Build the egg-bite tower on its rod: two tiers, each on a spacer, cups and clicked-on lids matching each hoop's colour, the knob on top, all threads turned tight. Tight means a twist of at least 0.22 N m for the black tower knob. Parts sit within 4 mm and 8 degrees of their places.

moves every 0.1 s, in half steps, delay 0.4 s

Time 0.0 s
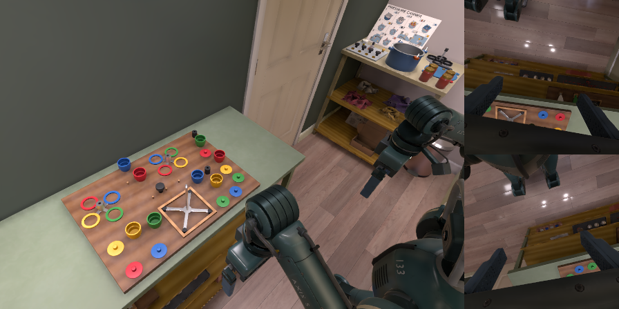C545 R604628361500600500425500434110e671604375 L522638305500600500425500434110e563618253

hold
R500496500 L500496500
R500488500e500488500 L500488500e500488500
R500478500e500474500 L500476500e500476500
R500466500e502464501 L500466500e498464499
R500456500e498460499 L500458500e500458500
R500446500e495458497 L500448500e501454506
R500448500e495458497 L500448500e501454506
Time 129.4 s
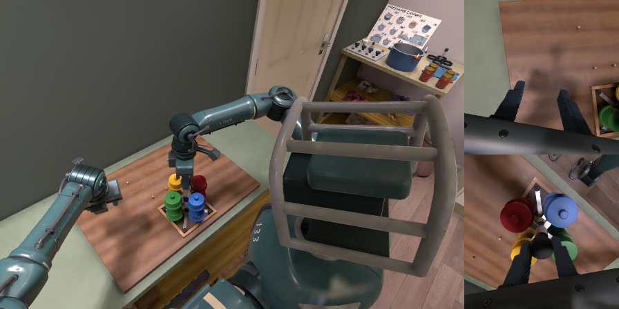C545 R479669384500600500511500401030e546613419 L423675362485594531590500544050e431615270

R500502500500578500500
R500502500498600499504
R500504500498610499500e502480494
R501504498498612499500
R501504498497612498500
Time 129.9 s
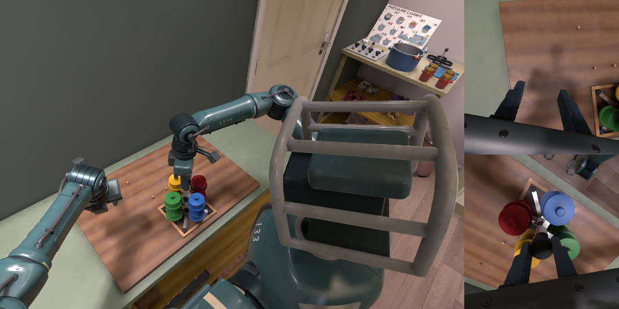C545 R479669384500600500485500401030e546611419 L423675362485594531590500544050e431615270

R501504498497612498500
R501504498497612498500
R501504498497610498500e500482493
R501504498497610498500
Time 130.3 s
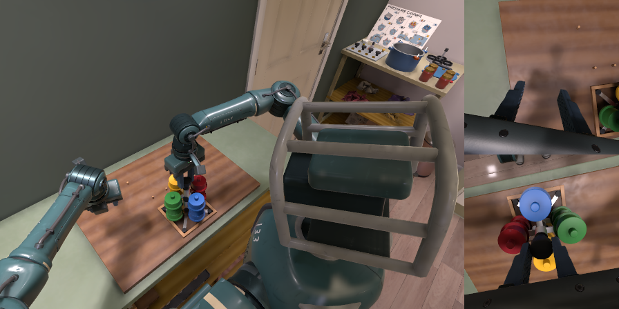C545 R479669384499600501425500434030e546608418 L423675362485594531590500544050e431615270

R500504497497612498500
R500504497497612498500
R500504497497612498500e499478487
R500504497497612498500
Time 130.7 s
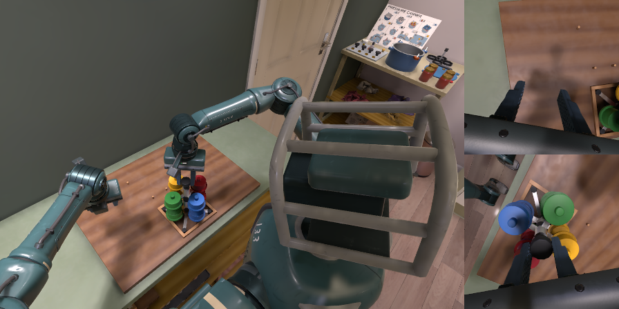C545 R480669384500600501402500521030e547603416 L423675362485594531590500544050e431615270

R500504497497612498500
R500504497496612499500
R498504499496612499500e499476484
R498504499496612499500
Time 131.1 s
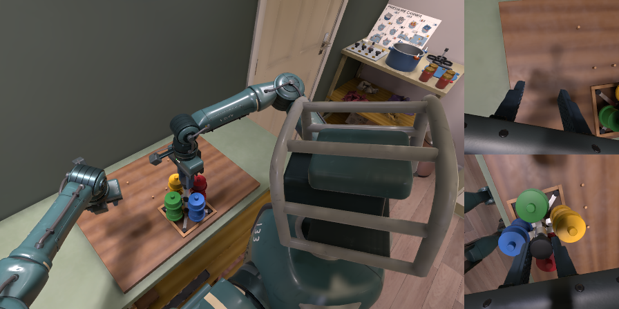C545 R480669384500600501441499581030e547600414 L423675362485594531590500544050e431615270

R498504499496612499500
R498504499496612499500
R498504499494612501500
R498504499494612501500e501474478
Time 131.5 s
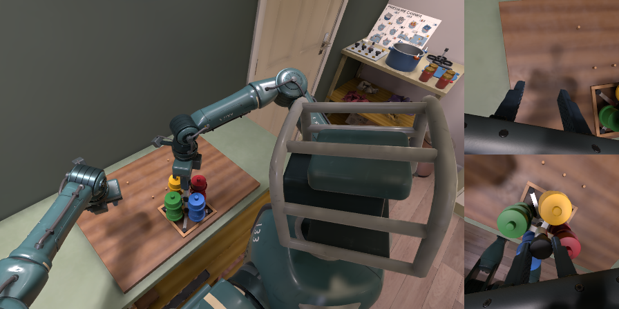C545 R480669384500600502530498595030e546593410 L423674362485594531590500544050e431615270

R498504499496612502500
R498504499497612500500
R498504499499612502500
R500504500499612502500
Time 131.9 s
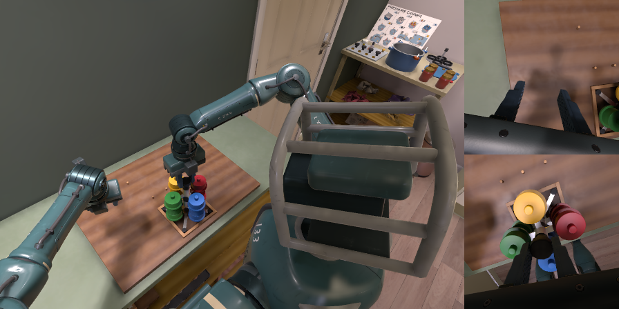C545 R480668384501600501591499542030e546587405 L423675362485594531590500544050e431615270

R500504500500612500500
R500504500500612500500
R500504500500608500500
R500504500501588498500e490478456
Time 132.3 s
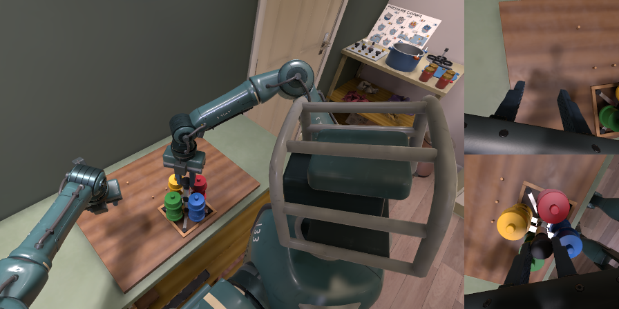C545 R479668384501600500596499471030e545583400 L423675362485594531590500544050e431615270

R500506500500564497500e486476441
R500504500500536497500
hold
hold
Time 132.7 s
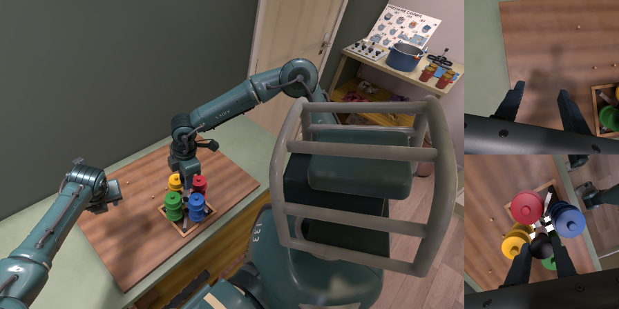C545 R479668384500600500544500410030e545577392 L423675362485594531590500544050e431615270

hold
R500504500500476500512
R500504500500450500500
R500504500500424500500
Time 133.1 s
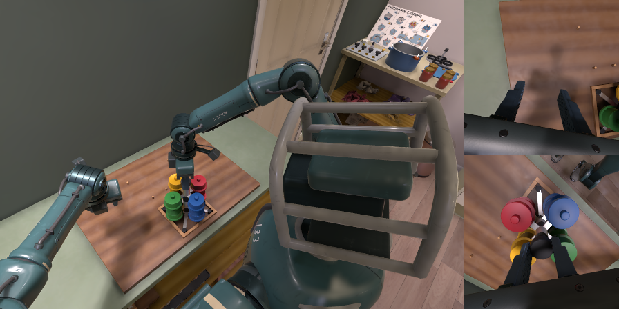C545 R479668384500600500514500401030e543574384 L423675362485594531590500544050e431615270

R500500500499406502500
R501498498499396502500
R500498500500394500500e509534556
R499500502500394500500
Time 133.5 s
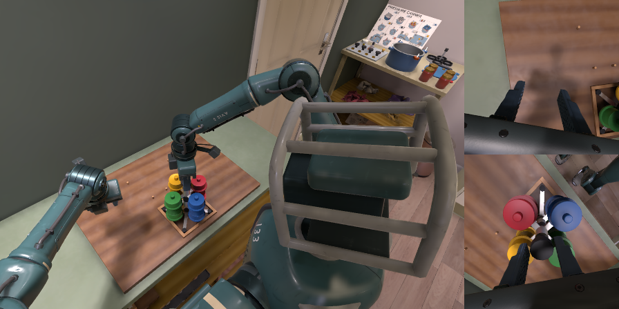C545 R479669384500600500538500407042e544576388 L423675362485594531590500544050e431615270

R499500502500394503500
R500500500500394503500
R500500500502396501500
R499500502500396500500
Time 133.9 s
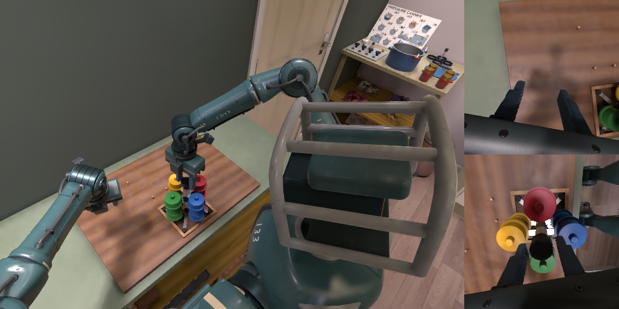C545 R479669384500600500587500451042e545580397 L423675362485594531590500544050e431615270

R499500502500394500500
R500500500500394503500e502524521
R500500500500394503500
R500500500500394500500
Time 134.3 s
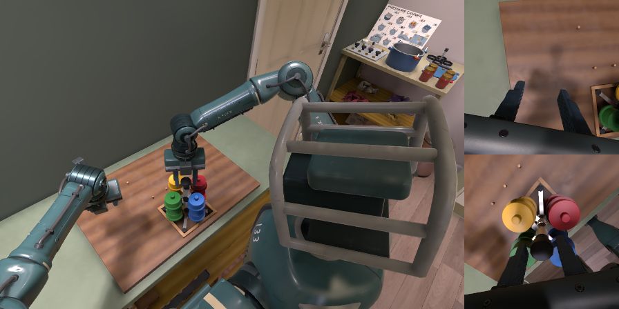C545 R479669385500600500593500536042e546588406 L423675362485594531590500544050e431615270

R498502499500394500500
R498500499500394503500e500520514
R500500500500394503500
R501500498502396501500
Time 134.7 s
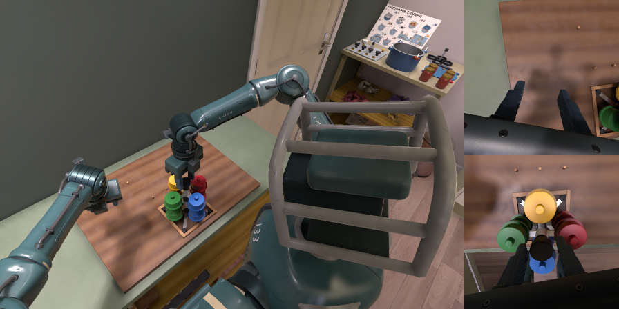C545 R479669385500600500540500592042e547594411 L423675362485594531590500544050e431615270

R501500498500398500500
R500500500500416500500
R500500500500440500500
R498500499500468500500
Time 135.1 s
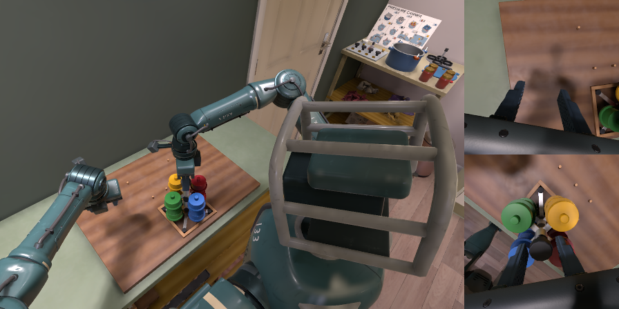C545 R479669384500600500463500593042e546599414 L423675362485594531590500544050e431615270

hold
R500500500
R500500500500500500483
hold
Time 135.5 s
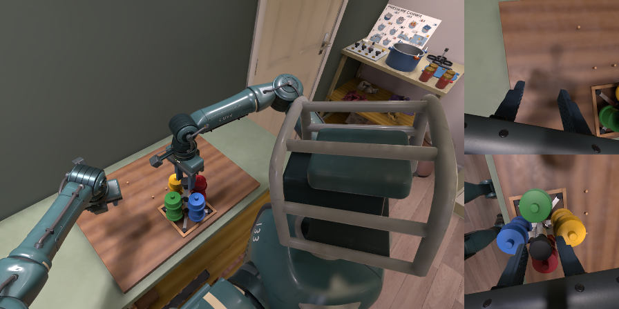C545 R479669384500600500422500562042e546602415 L423675362485594531590500543050e431615270

hold
hold
R499500502500504500500
R499500502500522500500e502488494
